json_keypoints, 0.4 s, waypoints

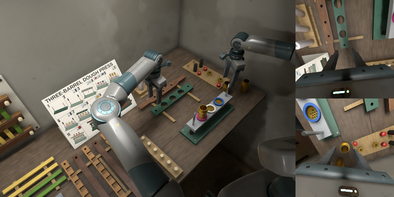R 715 -299 108, 0 1 -100, 100 -7 0, 73. L 700 144 137, 0 0 -100, -90 -43 0, 53. Base. Camera -39 345 997, 65 -14 -75, -28 -96 -6
{"right": {"points": [715.3, -299.4, 228.2, 669.0, -295.5, 108.3, 761.4, -302.0, 108.2]}, "left": {"points": [700.7, 143.8, 256.9, 667.4, 128.2, 136.9, 733.6, 159.6, 136.8]}, "base": [0.0, 0.0, 0.000]}

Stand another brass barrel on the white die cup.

{"right": {"points": [715.7, -297.9, 199.7, 669.3, -294.2, 79.8, 761.8, -300.7, 79.7]}, "left": {"points": [700.6, 143.9, 256.9, 667.3, 128.3, 136.9, 733.6, 159.7, 136.8]}}
